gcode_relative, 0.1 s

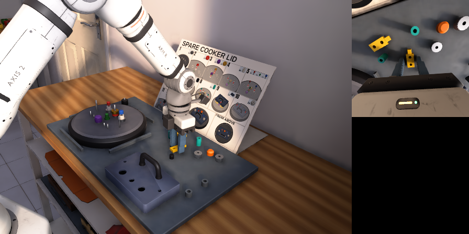R 581 -190 31, 0 0 -100, -51 -86 0, 33. Base. Camera -113 -517 557, 79 38 -48, 45 -89 3

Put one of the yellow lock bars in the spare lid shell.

G91 G1 X0.1 Y-0.1 Z-0.3 A0.0 B0.0 C0.0 S0.3
